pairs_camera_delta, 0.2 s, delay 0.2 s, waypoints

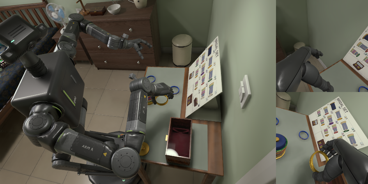R 121 32 911, 19 62 76, 80 -55 25, 65, tips 16 6 124, 21 86 125, 4 87 126, -12 81 122, -27 82 109. L 53 -264 1142, 73 62 29, -48 77 -42, 95, tips 15 8 124, 24 -101 126, 6 -102 125, -10 -40 66, -21 -39 60. Camera 915, -18 -62 -76

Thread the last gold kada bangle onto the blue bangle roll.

R: position x=-52 y=-52 z=+71 rotation rx=+0.8 ry=-0.2 rz=-0.1 grip=-4 thumb thumb_x=+0 thumb_y=+2 thumb_z=+0 index index_x=+0 index_y=-2 index_z=+0 middle middle_x=+0 middle_y=-2 middle_z=+0 ring ring_x=+0 ring_y=+0 ring_z=+0 little little_x=+0 little_y=+0 little_z=+0 | L: position x=+0 y=+0 z=-1 rotation rx=+0.1 ry=+0.0 rz=+0.0 grip=-1 thumb thumb_x=+0 thumb_y=+0 thumb_z=+0 index index_x=+0 index_y=+0 index_z=+0 middle middle_x=+0 middle_y=+0 middle_z=+0 ring ring_x=+0 ring_y=+0 ring_z=+0 little little_x=+0 little_y=+0 little_z=+0
